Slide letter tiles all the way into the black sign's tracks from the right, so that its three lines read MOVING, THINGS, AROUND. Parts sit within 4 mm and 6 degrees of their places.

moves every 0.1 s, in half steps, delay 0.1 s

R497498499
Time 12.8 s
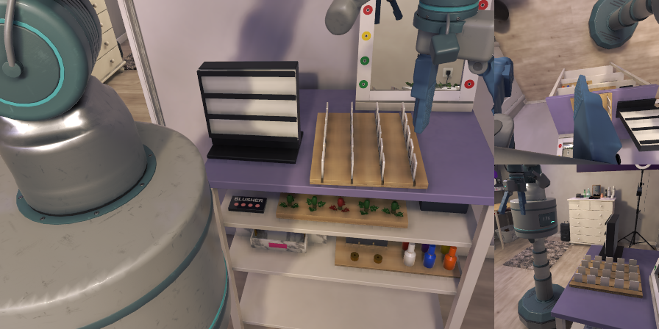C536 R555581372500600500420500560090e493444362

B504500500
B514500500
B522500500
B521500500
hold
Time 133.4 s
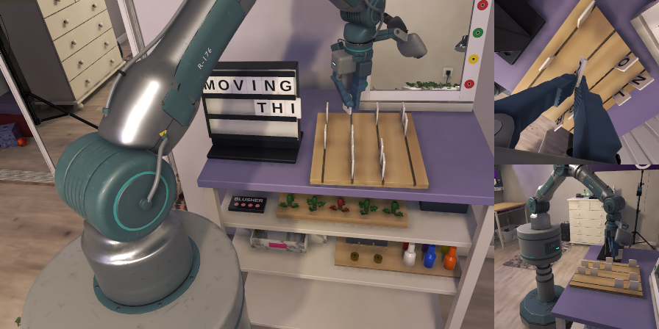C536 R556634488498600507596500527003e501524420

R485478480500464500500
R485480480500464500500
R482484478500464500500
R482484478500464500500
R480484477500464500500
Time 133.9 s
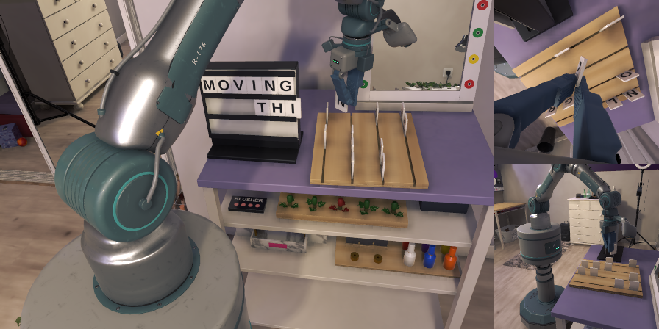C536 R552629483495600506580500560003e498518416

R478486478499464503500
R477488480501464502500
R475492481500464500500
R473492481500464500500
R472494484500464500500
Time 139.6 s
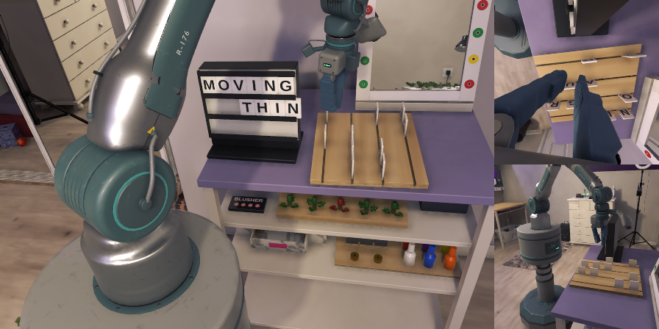C536 R542625473494600505558499581018e492508410

R534500481500536500500
R532500481500538500500
R532502481500538500500
R532504481500536500500
R531506479498536501500
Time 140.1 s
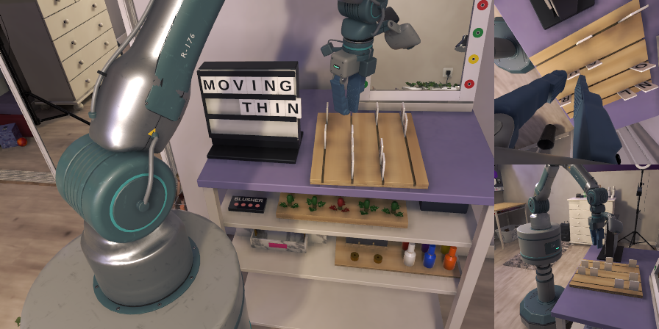C536 R551626468496600507582499557018e496509407

R531506477497536499500
R529508478499536498500
R529510478500538500500
R527514481500538500500
R527516481500536500500
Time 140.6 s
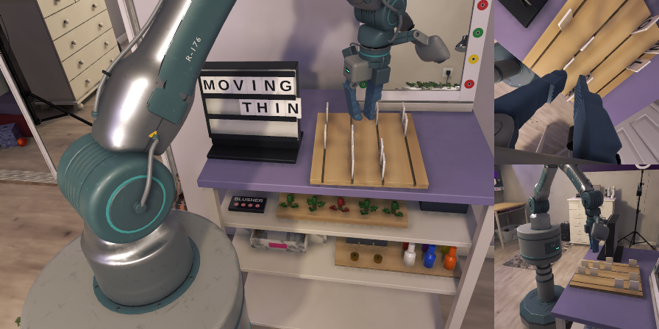C536 R559628463498600507597500526018e500511406

R525516481500536500500
R524518482500536500500
R524524482499536498500
R524534482499530498500
R520542483500522500500
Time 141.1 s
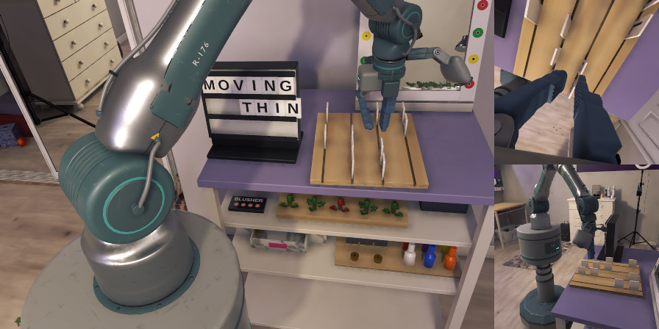C536 R567634458500600508600500492018e505514405

R513538489500512500500
R504526494
R497512499
hold
hold
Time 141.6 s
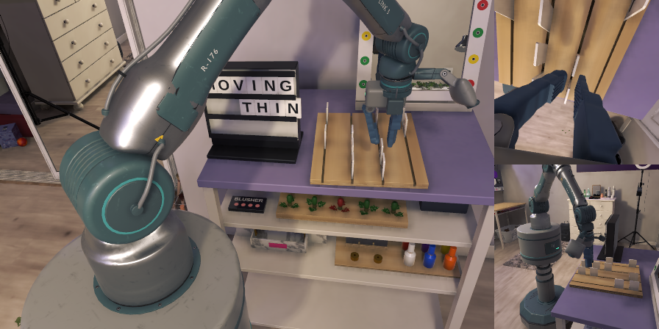C536 R570643456501600507598501481018e509519406

hold
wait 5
R496506499
R494518500
R494530500
R496534499
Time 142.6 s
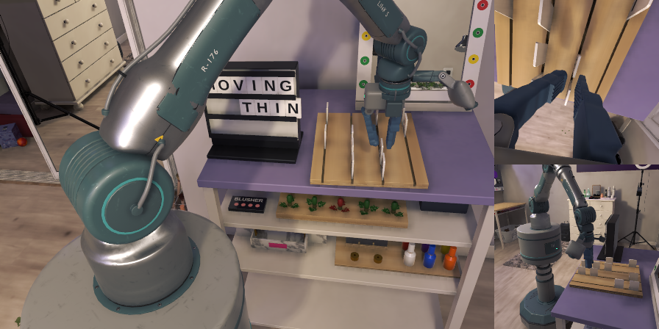C536 R570645456501600507598500481018e509520406

R494532500
R494526500
R494516500
R494510500
hold
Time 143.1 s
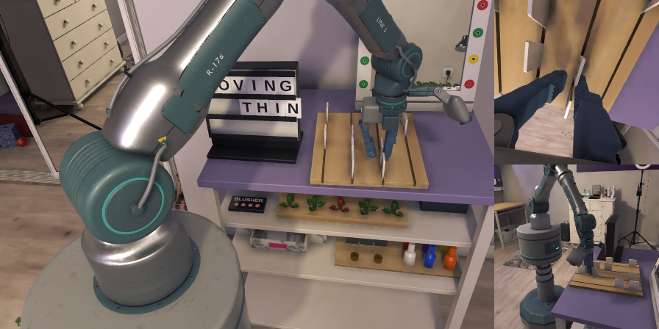C536 R569653456501600507598500482018e511524408

hold
R497496499499500498482
hold
hold
hold
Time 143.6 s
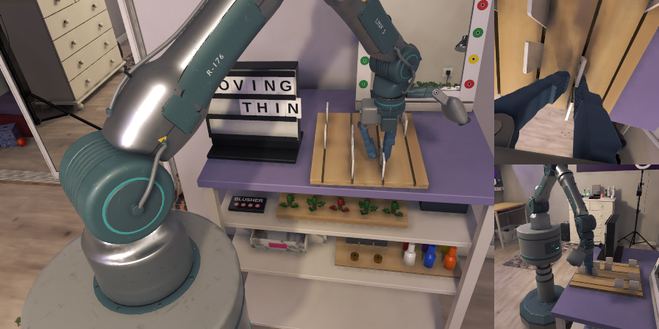C536 R568654456502600507598500481004e511524409

R497496499
R497484499
R498468501
R494450502500496500500
R490442503500490500500
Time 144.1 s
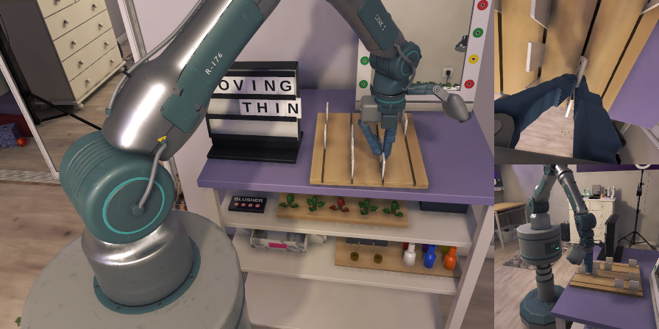C536 R568652456502600507598500481003e510522408

R485448507500480500500
R482460510500470500500
R479468513501464502500
R479472513501464502500
R476474512500464500500
